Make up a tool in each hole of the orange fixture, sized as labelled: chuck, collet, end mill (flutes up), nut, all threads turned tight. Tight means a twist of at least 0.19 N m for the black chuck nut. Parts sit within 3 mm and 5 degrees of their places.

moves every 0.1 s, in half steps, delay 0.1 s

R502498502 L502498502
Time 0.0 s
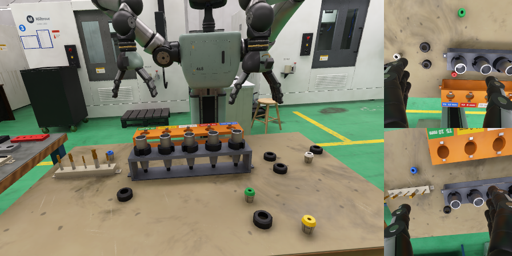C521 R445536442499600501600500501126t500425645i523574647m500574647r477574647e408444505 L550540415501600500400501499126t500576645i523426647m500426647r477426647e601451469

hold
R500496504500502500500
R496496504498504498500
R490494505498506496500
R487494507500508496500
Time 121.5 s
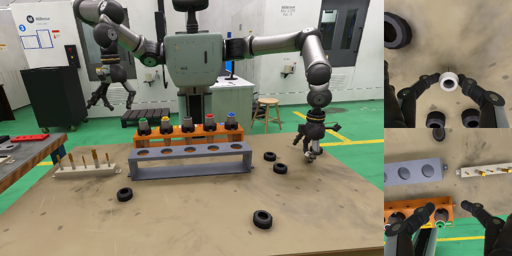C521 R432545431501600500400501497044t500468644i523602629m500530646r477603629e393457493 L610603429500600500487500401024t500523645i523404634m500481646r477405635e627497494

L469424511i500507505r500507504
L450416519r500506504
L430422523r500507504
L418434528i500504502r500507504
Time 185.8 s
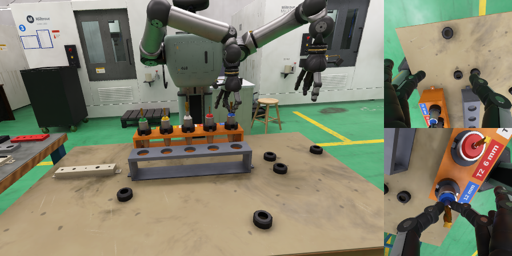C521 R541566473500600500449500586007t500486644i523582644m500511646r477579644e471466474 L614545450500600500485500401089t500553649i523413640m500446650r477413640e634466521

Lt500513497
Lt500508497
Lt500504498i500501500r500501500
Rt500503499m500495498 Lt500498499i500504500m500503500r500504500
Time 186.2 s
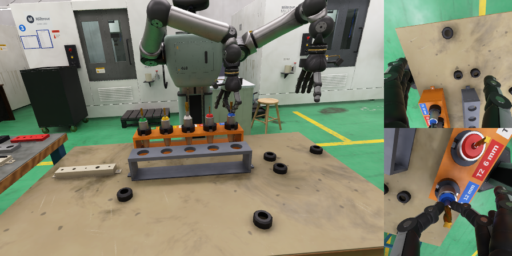C521 R541566473500600500449500586007t500486644i523582644m500511646r477579644e471466474 L614545450500600500485500401126t500574646i523425647m500427647r477425647e634466521

Rt500501500m500499500 Lt500494500i500507500m500507500r500507500
Rt500499500m500501500 Lt500491500i500509500m500509500r500509500
Lt500490500i500510500m500510500r500510500
R498484502t500499500m500501500 L504510504500494500500t500491499i500510499m500510499r500510499
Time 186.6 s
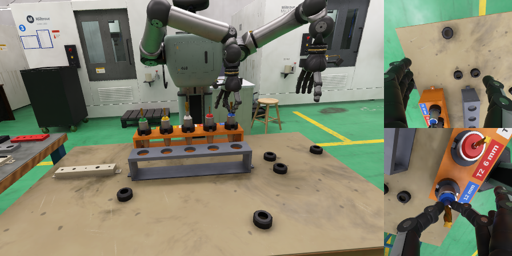C521 R541566473500600500449500586009t500485645i523582644m500512647r477579644e471466474 L614545450500600500485500401118t500569646i523433647m500434647r477433647e634466521

R498458502t500499500 L515530505500484500500t500493499i500510499m500510499r500510499
R492432501t500495500i500501499m500505500r500502499 L523552506500472500500t500494500i500510500m500510500r500510500
R483412496t500494500i500511493m500507500r500512494 L529566505500466498500t500494500i500510500m500511500r500510500
R462416482i500513492r500514492 L531574505500462498500t500493500i500511500m500511500r500511500
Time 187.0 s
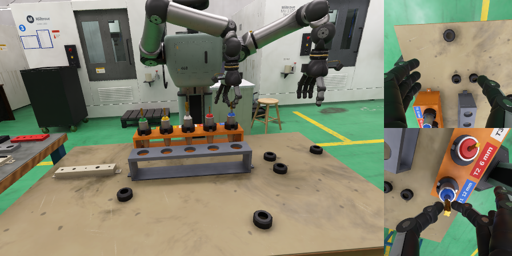C521 R540557473500600500449500586013t500483645i523582644m500514647r477579644e469461476 L617552451500600500497500400096t500560645i523446646m500446646r477446646e636470521

R432440463t500498500i500513491r500513492 L529576505500462500500t500491500i500512500m500511500r500512500
R409464453i500510492r500512491e424474500 L526574503498462500500t500491499i500505500m500505500r500505500
R402476448i500508493r500510493 L527574505498462498500t500490499i500505500m500505500r500505500e516554498
R402482448r500507494 L529576507500462498500t500490500e516562498
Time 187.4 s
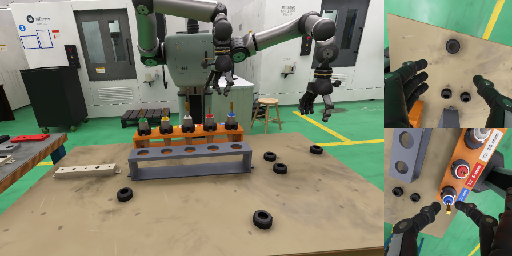C521 R527544465500600500449500586023t500479645i523596634m500519647r477595635e454453477 L624569451500600500525500403076t500552645i523458647m500458647r477458647e639479521

R404488449 L529578507500462498500t500499500i500502500m500502500r500502500e512556499
R404490449i500502499e436480519 L523570506500466498500t500492500i500507500m500506500r500507500e506542495
R402490448e440478524 L515558505500472500500t500498500i500501500m500501500r500501500e503532494
R400490446e441490516 L508538503498482500500e501522494
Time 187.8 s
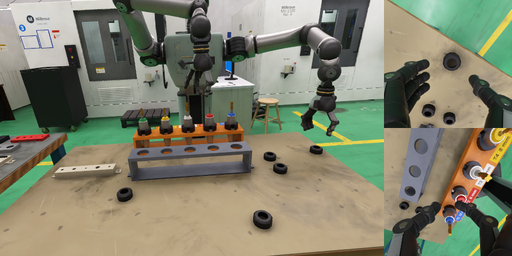C521 R506541453500600501449499586023t500479645i523602629m500520647r477602630e437450479 L630586452500600501551500414065t500545645i523462647m500462647r477462647e642491521

R398492446r500501500 L502514502498492498500t500498500m500498500
R400494448 L498500502
R400494448 Li500499500r500499500
R402494446 Lm500499500
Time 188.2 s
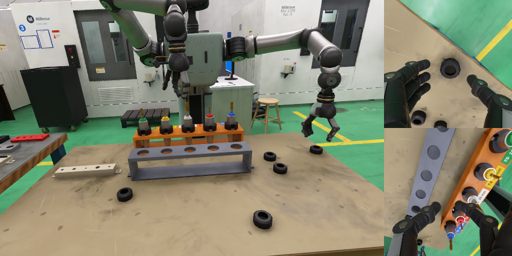C521 R485539441500600501449499586023t500479645i523603629m500520647r477603628e423449482 L631592452501600500558500419062t500542645i523462647m500462647r477462647e642494520

R402494448498500502500
R400498448e473502509
R400502448498500500500e476508504
R404506449e476518496
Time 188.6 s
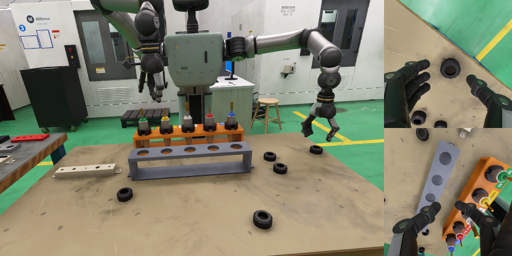C521 R463539429500600501449499586023t500479645i523603629m500520647r477603629e414450485 L631592452501600500558500419062t500541645i523461647m500461646r477461647e642494521

R404514449
R419522458
R445530473
R471526487
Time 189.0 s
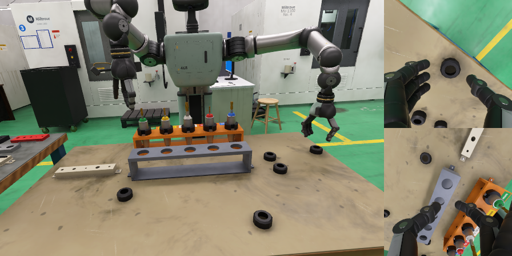C521 R444542418501600501448499586023t500479645i523603629m500520647r477603629e409454484 L631592452501600500558500419062t500541645i523461647m500461646r477461647e642494521

R490512497
hold
hold
R498498502
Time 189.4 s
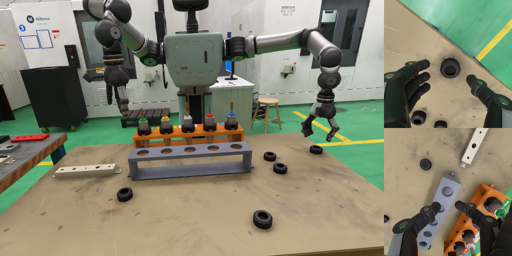C521 R440545416500600501449499586023t500479645i523603629m500520647r477603629e408456483 L631592452501600500558500419062t500541645i523461647m500461646r477461647e642494521

hold
hold
L496496500
hold
hold
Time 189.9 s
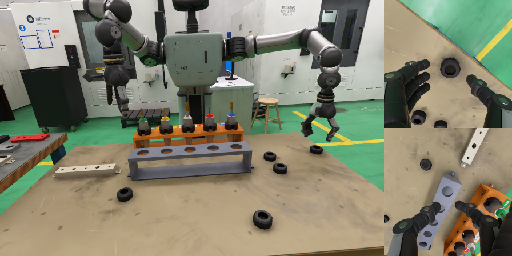C521 R440545416500600501449500586023t500479645i523603629m500520647r477603629e408456483 L631592452501600500558500419062t500541645i523461647m500461646r477461647e642494520

hold
L497520494e497514486
L495544488500500502500e491522473
L495552490e491526473
L499546494e492526477
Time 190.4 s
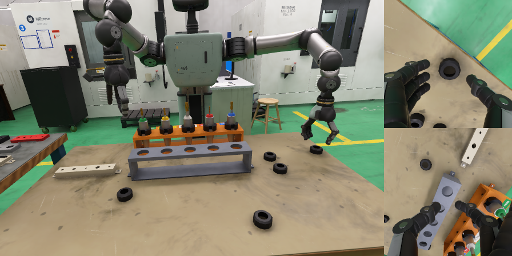C521 R440545416500600500449500586023t500479645i523603629m500520647r477603629e408456483 L630597450500600500558500419062t500541645i523461647m500461646r477461647e641496518

L500536500
L498524502
L498510502
hold
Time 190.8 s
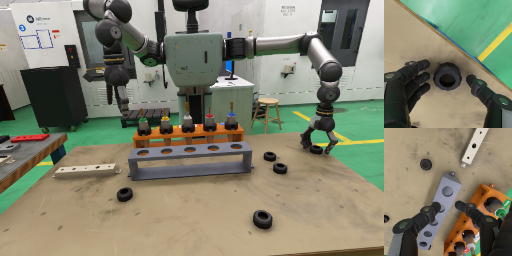C521 R440545416500600501449500586023t500479645i523603629m500520647r477603629e408456483 L630605449499600500558501419062t500541645i523461647m500461646r477461647e641500515

L498498502
hold
Lt500498500i500502500m500502500r500502500
Lt500495500i500505500m500505500r500505500
Lt500492500i500509500m500509500r500509500
Lt500489500i500511500m500511500r500511500
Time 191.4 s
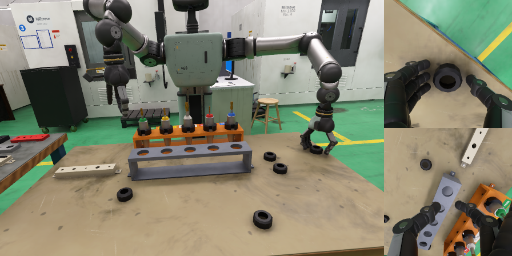C521 R440545416500600501449500586023t500479645i523603629m500520647r477603629e408456483 L630606449499600500558500419059t500540645i523463647m500463647r477463647e641500515

Lt500488500i500511500m500511500r500511500
Lt500498500i500500499m500501500r500500499
Lt500490497i500502499m500505498r500502499
Lt500481494i500505498m500510497r500505498
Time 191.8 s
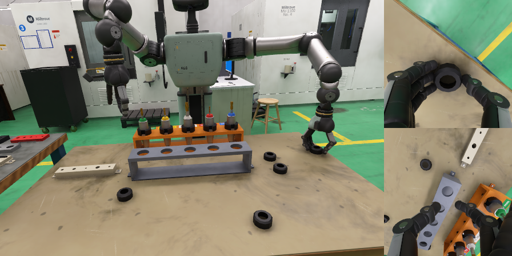C521 R440545416500600501449500586023t500479645i523603629m500520647r477603629e408456483 L630606449499600500558500419045t500532646i523474646m500469647r477474646e641500515

Lt500478492i500509498m500514497r500509498
Lm500516496
L498492502t500479493i500509498m500523495r500512497
L494472503500492500500
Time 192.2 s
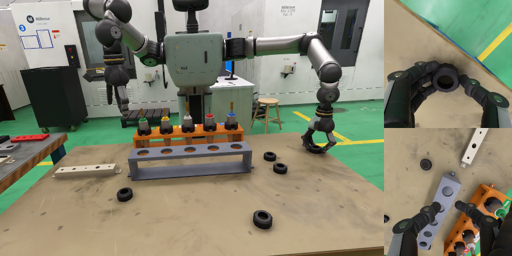C521 R440545416500600501449500586023t500479645i523603629m500520647r477603629e408456483 L630606449499600500558501419043t500527644i523477645m500467647r477475645e641500515

L488450503500484500500
L469434509500476498500r500510498
L449428515500468498500
L435432517500464500500
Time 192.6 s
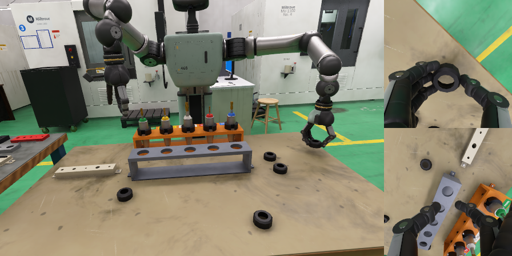C521 R441545416500600501449499586023t500479645i523603629m500520647r477603629e408456483 L627597450500600500567500426043t500528644i523478645m500468647r477477645e642498518

L430442519502464502500
L426448520502464500500e495480490
L422450520500464500500e488468483
L422450522500464500500e488466483
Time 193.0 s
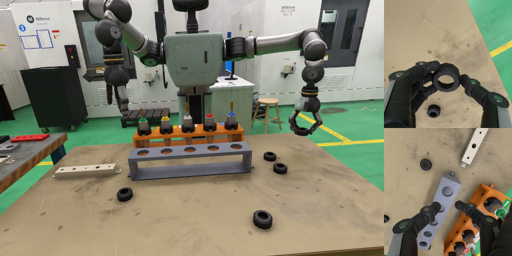C521 R440545416500600501449499586023t500479645i523603629m500520647r477603629e408456483 L613584454500600500585500447043t500528644i523478645m500468647r477477646e642495519

L422450522502464502500e486462479
L420450520502464502500e481454474
L422450520500464500500e477448474
L422450522500464500500e475456472
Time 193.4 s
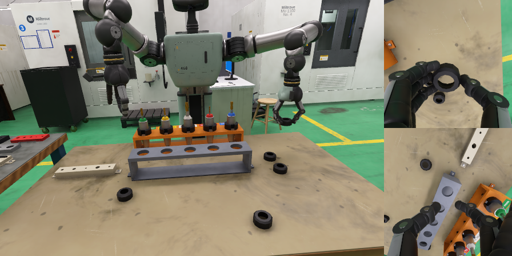C521 R440545416500600501449500586023t500479645i523603629m500520647r477603629e408456483 L596574459500600500596500471043t500528644i523478645m500468647r477477646e639486516

L422450522500464502500e469448473
L422450522500464502500e467448473
L422450522502464502500e463444474
L422450520502464502500e457442472
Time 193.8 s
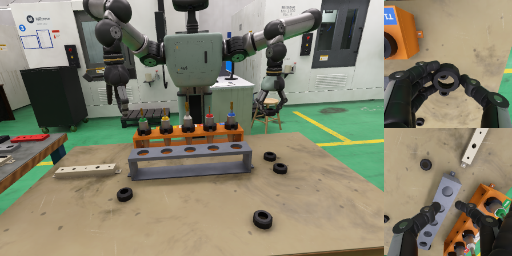C521 R440545416500600501449500586023t500479645i523603629m500520647r477603629e408456483 L579563463500600499600500498043t500528644i523478645m500468647r477477646e633475511

L424450520500462500500e457446474
L424450522500464502500e459458476
L422450522500464502500e455456476
L422454522500464502500e444442482
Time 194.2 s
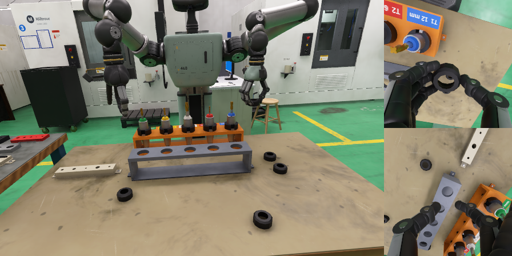C521 R440545416500600501449500586023t500479645i523603629m500520647r477603629e408456483 L562553468500600500597500526043t500528644i523478645m500468647r477477646e624464506

L422462522502464502500e442446482
L430484519500468502500e451470475
L445510516500472500500
L471530509500482500500
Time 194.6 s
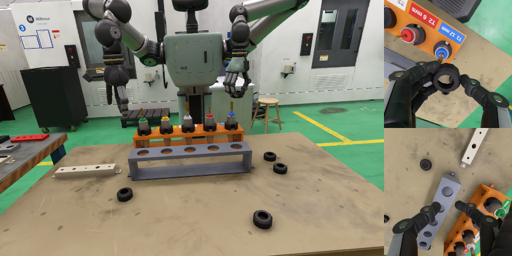C521 R440545416500600501449500586023t500479645i523603629m500520647r477603629e408456483 L546546472500600500587500550043t500528644i523478645m500468647r477477646e613453501

L490540505500490502500
L500542504
L502538504e502530478
L502522502
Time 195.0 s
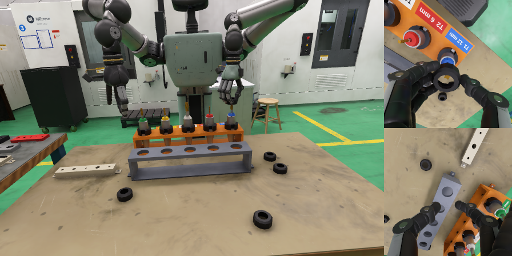C521 R440545416500600501449500586023t500479645i523603629m500520647r477603629e408456483 L542555473500600500581500558043t500528644i523478645m500468647r477477646e610456495

hold
L500498502
hold
hold
hold
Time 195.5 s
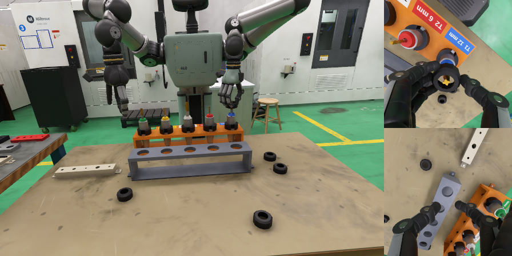C521 R440545416500600501449500586023t500479645i523603629m500520647r477603629e408456483 L542558473500600500582501558043t500528644i523478645m500468647r477477646e610459493

hold
L502498502
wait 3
L498516504
L496534504500500498500
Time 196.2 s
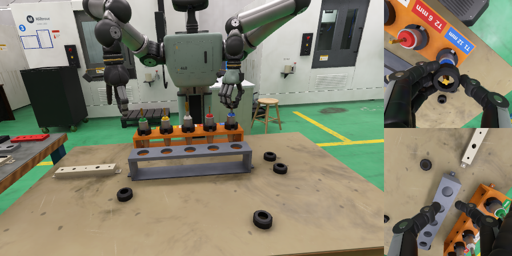C521 R440545416500600501449500586023t500479645i523603629m500520647r477603629e408456483 L543558473500600500582501558043t500528644i523478645m500468647r477477646e610459494

L496538502
L498532502500500500500
L500522502
L500514504
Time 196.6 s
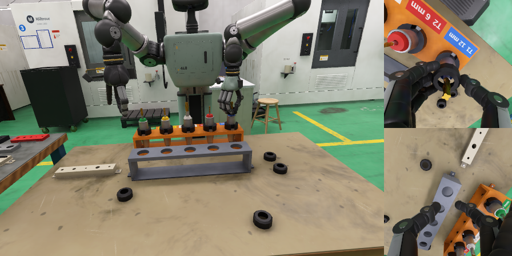C521 R440545416500600501449500586023t500479645i523603629m500520647r477603629e408456483 L542565473501600500582500558043t500528644i523478645m500468647r477477646e608463489

L500512502
L500512502
hold
hold
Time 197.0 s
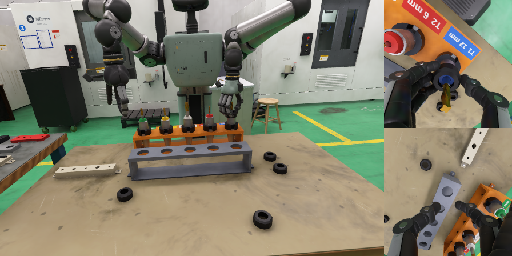C521 R440545416500600501449500586023t500479645i523603629m500520647r477603629e408456483 L542569473500600500582500558043t500528644i523478645m500468647r477477646e608465488

L502502502500548500500e494496499
L502502502500596498500
L502502500500612498500
L502502500500616498500e494494501
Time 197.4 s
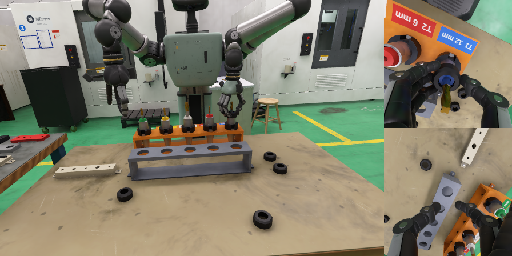C521 R440545416500600500449500586023t500479645i523603629m500520647r477603629e408456483 L542569473500600499596500527043t500529644i523478645m500468647r477477646e608464488

L502502500500614500500
L500502500500616498500e490492497
L500502500500616498500
L500502500498616498500e490490497
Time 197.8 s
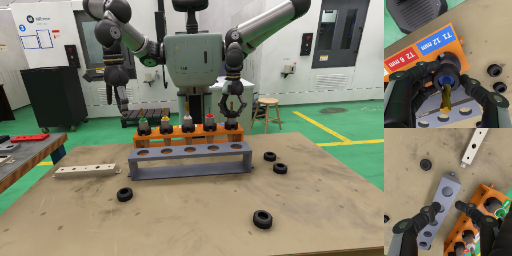C521 R440545416500600501449500586023t500479645i523603629m500520647r477603629e408456483 L542569473499600500583500444043t500529644i523478645m500468647r477477646e608463489

L498502500498614500500
L498502500498614498500e488492497
L498502502498616498500
L498502502498616500500t500479494i500506499m500522494r500509497e490492499
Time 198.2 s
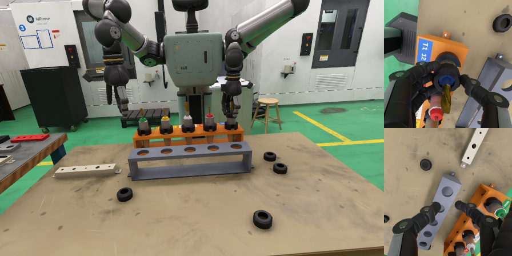C521 R440545416500600501449500586023t500479645i523603629m500520647r477603629e408456483 L542569472500600500511500401043t500529644i523479645m500468647r477477646e606461489

L498502502498616500500
L498502502498616500500
L496502502498616500500e490492499
L496502504498616500500
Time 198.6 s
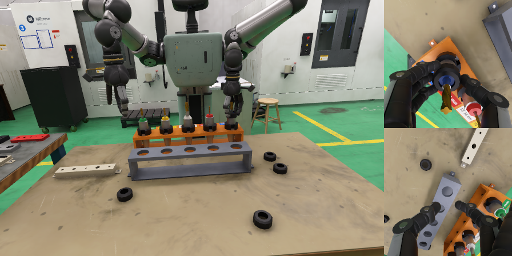C521 R440545416500600500449500586023t500479645i523603629m500520647r477603629e408456483 L542569472500600500432500427043t500529645i523479645m500469646r477478645e605459489

L498502504498614500500
L498502504500616502500e507516493
L499502506500616502500
L499502506498616502500
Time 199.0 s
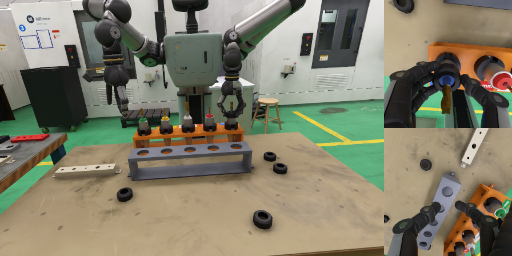C521 R440545416500600501449500586023t500479645i523603629m500520647r477603629e408456483 L541569473500600500400500505043t500529645i523479645m500469646r477478645e604459489

L499502506498616500500e494494501
L501502506500616500500
L501502506500616500500e494494501
L501502506500608502500
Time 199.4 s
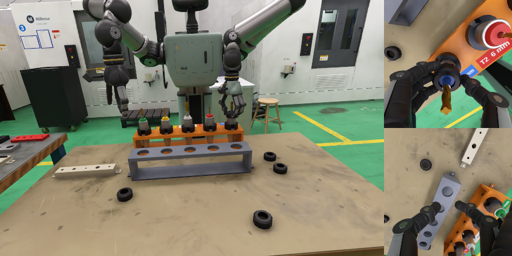C521 R440545416500600501449500586023t500479645i523603629m500520647r477603629e408456483 L541569473500600500439500579043t500529645i523479645m500469646r477478645e603458489

L500502504500568500500
hold
hold
hold
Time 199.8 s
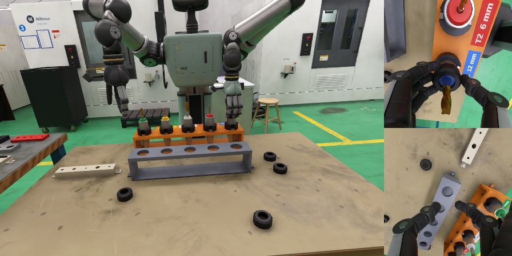C521 R440545416500600501449500586023t500479645i523603629m500520647r477603629e408456483 L541569473500600500485501599043t500529645i523479645m500469646r477478645e603457489

Lt500489497i500502499m500511498r500504499
L502500502t500499500i500500501m500501500r500501500
Lt500501500i500499500m500499500r500499500
L502500500
L502500500502498500500t500500499i500499500m500499500r500499500
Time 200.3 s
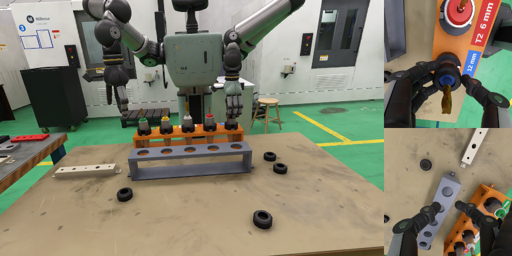C521 R440545416500600501449500586023t500479645i523603629m500520647r477603629e408456483 L542569473500600500485500599046t500531645i523478646m500467647r477477645e603457490

L500498500t500501500i500499500m500499500r500498500
L500498500500492500500t500504500i500494500m500496500r500494500
L500498502498480500500t500508500i500487501m500492500r500488501
L500498502500444500500t500509500i500487501m500493500r500489501e502502500
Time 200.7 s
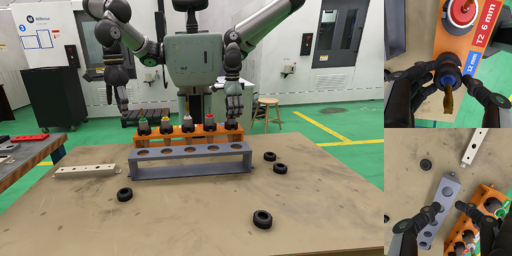C521 R440545416500600501449500586023t500479645i523603629m500520647r477603629e408456483 L542569473500600500480500598052t500534645i523474646m500465647r477473645e603458489

L500498502500406500500t500505500m500497500r500492501
L500498502500388500500t500501500e506508497
L502500504500384500500m500502500r500498500
L502500504500384500500e506510495
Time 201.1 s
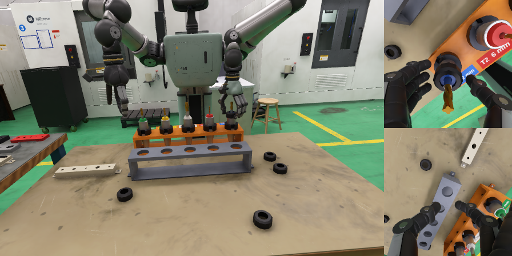C521 R440545416500600501449500586023t500479645i523603629m500520647r477603629e408456483 L542569473500600500422500562062t500540645i523463647m500460647r477464647e604458489

L500500502500384500500r500499500
L500498502500384500500
L500498502500386500500e504508498
L498498502500386500500
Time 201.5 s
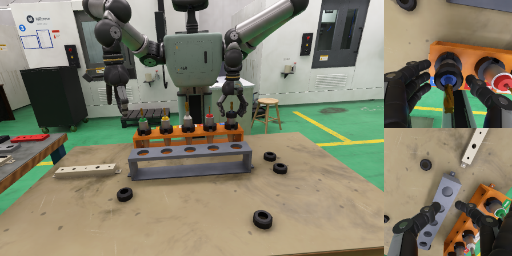C521 R440545416500600501449500586023t500479645i523603629m500520647r477603629e408456483 L542569473500600500401500490060t500540645i523463647m500462647r477463647e606461489

L500500502502384500500e502508496
L500500502502384500500
L500498502500384500500
L500498502500384500500e502508496
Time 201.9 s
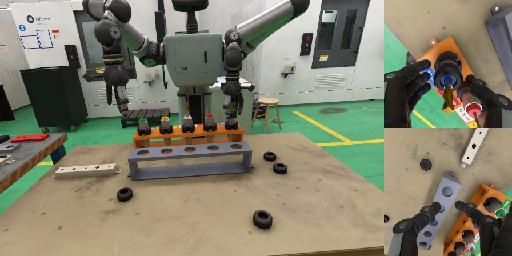C521 R440545416500600501449500586023t500479645i523603629m500520647r477603629e408456483 L542569473500600500453500412060t500540645i523463647m500462647r477463647e607463488

L500500504500386500500
L500500502500384500500e500506496
L500500502500384500500
L500498502502386500500
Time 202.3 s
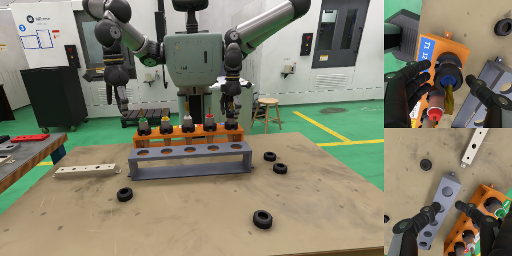C521 R440545416500600501449500586023t500479645i523603629m500520647r477603629e408456483 L542569473500600499538500408060t500540645i523463647m500462647r477463647e607464488

L500498502502386500500e500508496
L500498502500384500500
L498498502500384500500
L500500502500384500500e500506496
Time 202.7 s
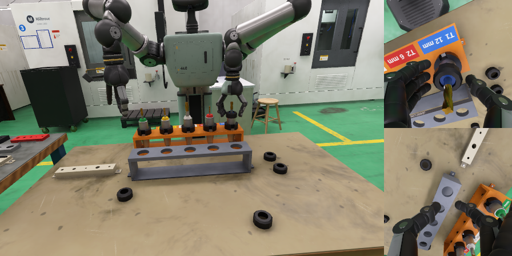C521 R440545416500600501449500586023t500479645i523603629m500520647r477603629e408456483 L542569473500600500595500470060t500540645i523463647m500462647r477463647e608466487

L500500502502386500500
L500498502502386500500
L500498502500384500500e500510496
L500498502500386500500
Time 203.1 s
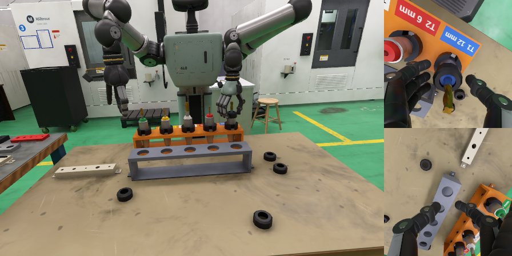C521 R440545416500600501449500586023t500479645i523603629m500520647r477603629e408456483 L542569473500600500584500554060t500540645i523463647m500462647r477463647e609468486

L500500502500392500500e502506498
L502500502500432500500
L500498502500478500500
hold
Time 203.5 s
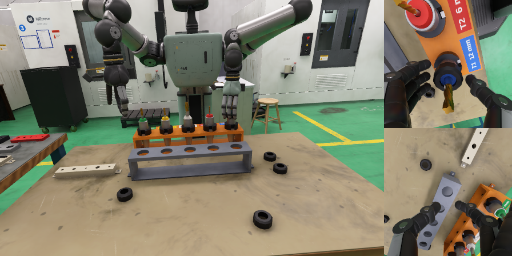C521 R440545416500600501449500586023t500479645i523603629m500520647r477603629e408456483 L542569473500600500537500593060t500540645i523463647m500462647r477463647e609469486

L500498502500500500500
Lt500498500i500502500m500502500r500502500
Lt500495500i500505500m500505500r500505500
Lm500505500
L500500502500502500500t500495500i500505500m500505500r500505500
Lt500495500i500505500m500505500r500505500
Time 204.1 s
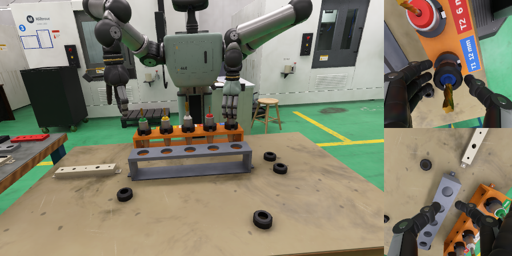C521 R440545416500600501449500586023t500479645i523603629m500520647r477603629e408456483 L542569473500600500536500593053t500537645i523467647m500466647r477466647e609469486

Lt500495500m500505500
L500498504500502500500t500498500i500501500m500501500r500501500
L500498504500506500500t500491498i500504499m500504499r500503499
L500498502500516500500t500485496i500507498m500509498r500507498
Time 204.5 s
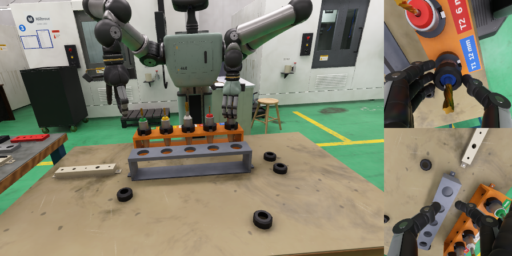C521 R440545416500600501449500586023t500479645i523603629m500520647r477603629e408456483 L542569473500600500537500593046t500533645i523471647m500469647r477471647e609469486

L500500502500554500500t500485496m500510498
L498498502498594500500i500506499m500512498r500506499e494494499
L498498500498612500500t500489497i500503500m500510498r500503500
L498498500500614500500t500492498i500502500m500509498r500500501e494492501
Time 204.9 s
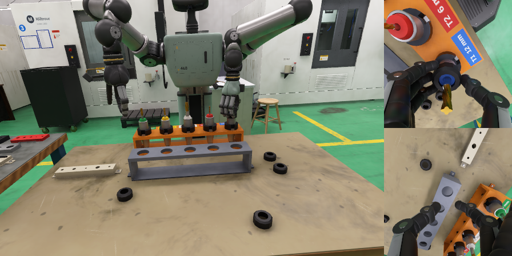C521 R440545416500600501449500586023t500479645i523603629m500520647r477603629e408456483 L542569473500600500571500571043t500529644i523476645m500468647r477477645e609468486

L498498502500616500500t500494499i500500501m500507499r500498501
L498498502500618500500t500495499i500499500e494492501
L498498504500616500500t500496499i500499500m500506499r500498500
L498498504498614500500t500498500i500499500m500505499r500498500e496492500
